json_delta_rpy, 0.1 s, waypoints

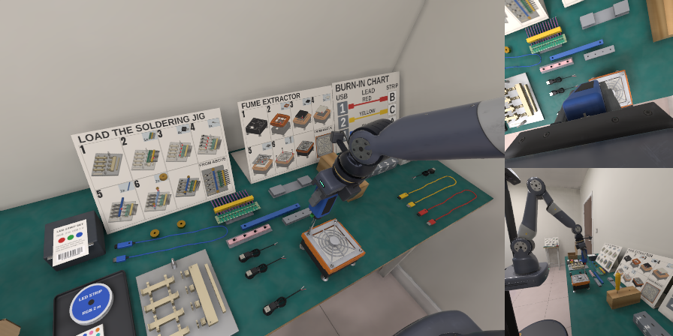R 470 39 230, 25 0 -97, 3 -100 0, 42. Base. Camera 196 405 701, 63 -37 -69, -43 -90 8

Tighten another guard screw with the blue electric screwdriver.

{"arm": {"position": {"x": 0.0, "y": -0.3, "z": -5.2}, "rotation": {"roll": 0.2, "pitch": 0.0, "yaw": 0.0}, "grip": 0.29}, "base": {"forward": -0.1, "left": -0.6, "turn_left": 0.0}}
